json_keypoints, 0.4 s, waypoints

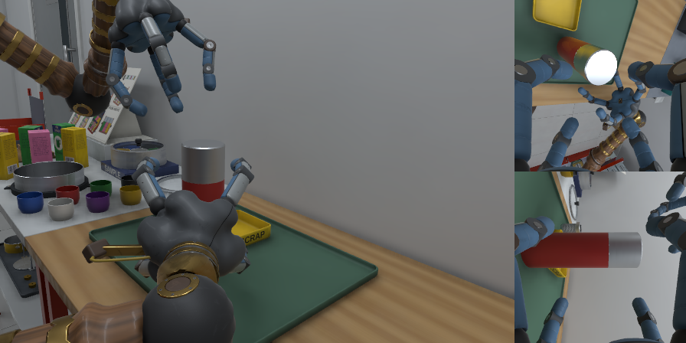R 591 -158 155, 21 98 -1, 70 -14 70, 158, tips 0 -89 179, 89 0 179, 0 89 179, -89 0 179. L 580 -25 314, 31 -40 -86, 94 -2 35, 104, tips 0 62 179, 62 0 179, 0 -62 179, -62 0 179. Camera 490 -713 370, 33 91 -27, 94 -33 4
{"right": {"points": [566.1, -274.9, 156.0, 528.8, -145.1, 92.4, 652.8, -170.0, 217.4], "thumb": [0.0, -88.9, 178.9], "index": [88.6, 0.0, 179.1], "middle": [0.0, 88.5, 179.1], "ring": [-88.5, 0.0, 179.1]}, "left": {"points": [543.0, 22.7, 417.6, 638.3, -26.5, 335.5, 522.1, -23.5, 292.4], "thumb": [0.0, 61.7, 178.8], "index": [61.6, 0.0, 178.8], "middle": [0.0, -61.9, 178.7], "ring": [-61.8, 0.0, 178.7]}}

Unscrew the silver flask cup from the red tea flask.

{"right": {"points": [597.8, -178.9, 132.6, 560.6, -48.5, 69.6, 684.1, -74.3, 195.5], "thumb": [0.0, -89.0, 179.2], "index": [88.9, 0.0, 179.1], "middle": [0.0, 88.9, 179.1], "ring": [-88.9, 0.0, 179.1]}, "left": {"points": [576.0, -10.7, 410.9, 650.2, -66.5, 312.9, 544.4, -11.7, 279.6], "thumb": [0.0, 62.1, 178.8], "index": [62.1, 0.0, 178.8], "middle": [0.0, -62.3, 178.8], "ring": [-62.3, 0.0, 178.8]}}
